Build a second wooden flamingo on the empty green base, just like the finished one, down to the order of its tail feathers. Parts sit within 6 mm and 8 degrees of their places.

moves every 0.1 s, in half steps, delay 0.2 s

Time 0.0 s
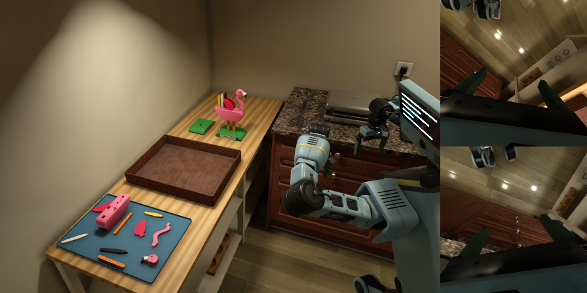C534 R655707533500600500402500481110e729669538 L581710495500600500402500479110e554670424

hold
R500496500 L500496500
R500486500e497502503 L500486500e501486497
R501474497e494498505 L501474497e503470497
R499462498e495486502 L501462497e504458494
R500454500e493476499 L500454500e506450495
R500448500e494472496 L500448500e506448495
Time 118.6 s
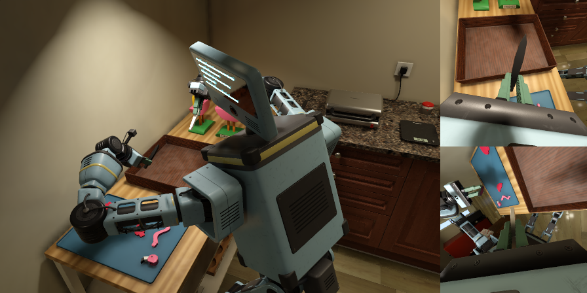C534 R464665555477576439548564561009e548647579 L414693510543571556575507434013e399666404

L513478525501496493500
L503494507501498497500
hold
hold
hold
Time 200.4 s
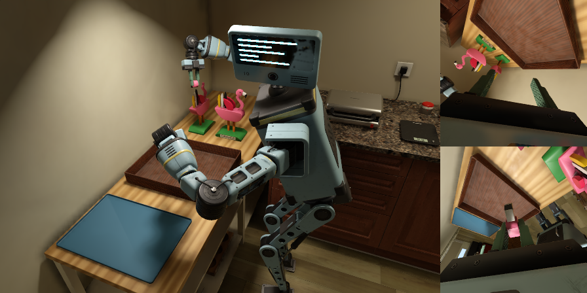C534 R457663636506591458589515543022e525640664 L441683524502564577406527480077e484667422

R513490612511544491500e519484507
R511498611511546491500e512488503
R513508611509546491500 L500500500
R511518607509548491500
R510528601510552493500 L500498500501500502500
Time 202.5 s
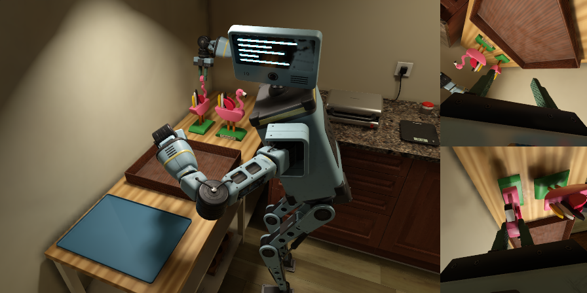C534 R463680689490597476590499456022e537645674 L441682524501564577406526480077e484667422

R500516500
hold
hold
hold
R500508500
R500516500
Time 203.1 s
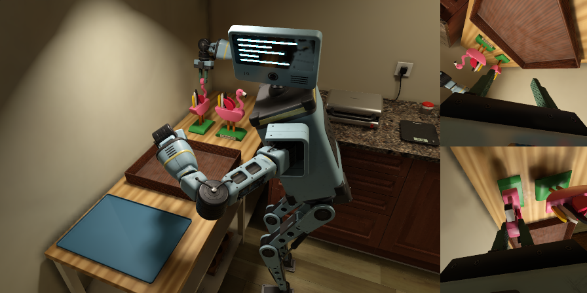C534 R463683689489597476590499456022e538647675 L441682524501564577406526480077e484667422

R501514502
hold
hold
hold
R500504500499500498513
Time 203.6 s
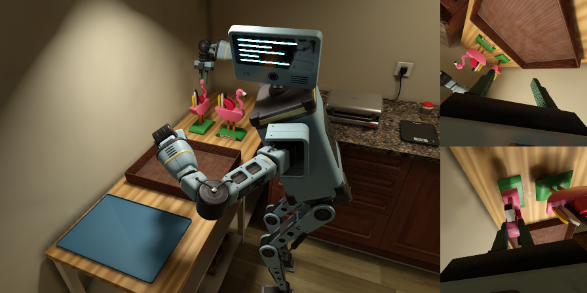C534 R463685689489596476590500457022e539647675 L441682524501564577406526480077e484667422

hold
hold
hold
hold
R501484502
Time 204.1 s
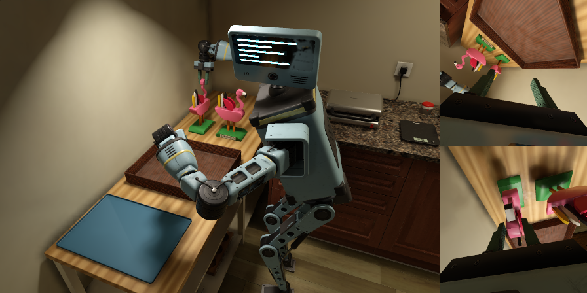C534 R463686689490596476590499457035e539648675 L441682524501564577406526480077e484667422

R501462502
R507444490
R515440476
R530454456
R546478436e566496525
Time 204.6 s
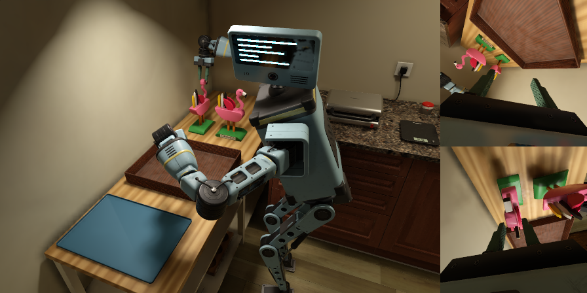C534 R464677688490597476590499457035e538645674 L441682524501564577406526480077e484667422

R552494430
R544496441
R531496457
R514500478
hold
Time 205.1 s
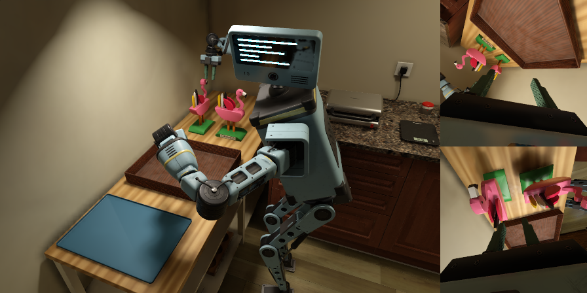C534 R476672672490597476590499456035e553644680 L441682524501564577406526480077e484667422

R500500500500500500500
hold
hold
hold
hold
hold
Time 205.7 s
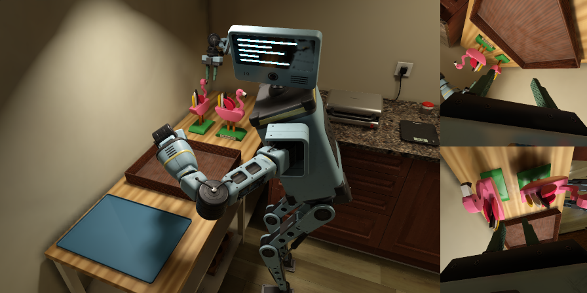C534 R476672671490597476590499456035e554644680 L441682524501564577406526480077e484667422

hold
hold
hold
hold
hold
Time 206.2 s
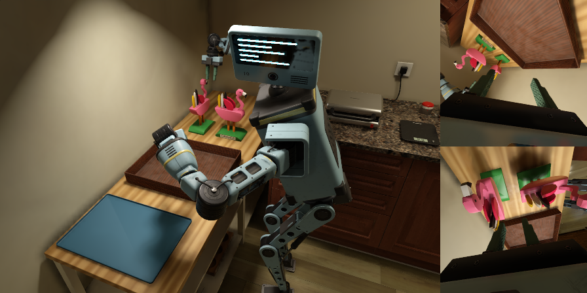C534 R476672671490597476590499456035e554644680 L441682524501564577406526480077e484667422

hold
hold
hold
hold
hold
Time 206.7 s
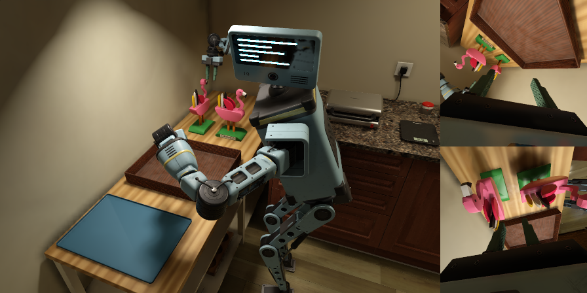C534 R476672671490597476590499456035e554644680 L441682524501564577406526480077e484667422

done
